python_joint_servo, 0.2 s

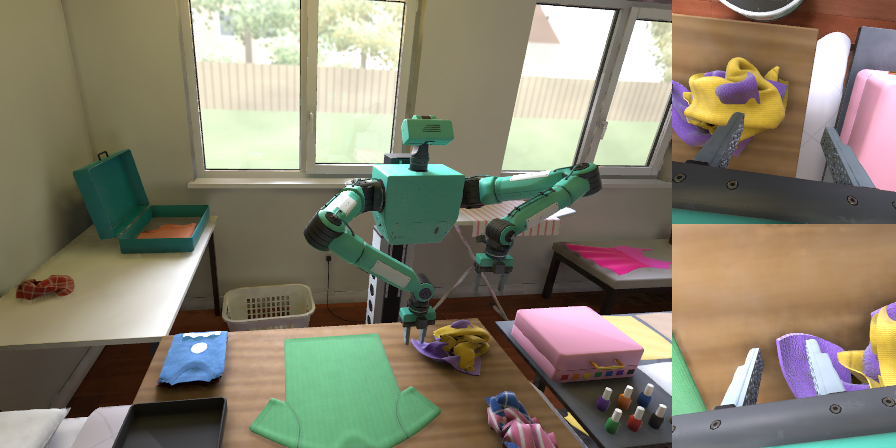R joints 93 32 -124 114 -102 59 -94, 474 -134 822, 1 1 -100, 2 100 1, 44. L joints 116 33 -120 121 102 -67 72, 465 118 1002, -1 0 -100, 15 99 0, 77. Torso joints 654. Base. Camera 1418 -638 1646, -91 20 -37, 20 98 4
right.servo_j([1.631, 0.559, -2.166, 1.992, -1.783, 1.032, -1.639])
right.gripper.move(0.044)
left.servo_j([2.021, 0.569, -2.091, 2.118, 1.776, -1.163, 1.256])
left.gripper.move(0.077)
torso.move(0.654)
base.move(0.000, 0.000, 0.000)

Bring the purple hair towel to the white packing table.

right.servo_j([1.615, 0.555, -2.171, 1.983, -1.799, 1.024, -1.635])
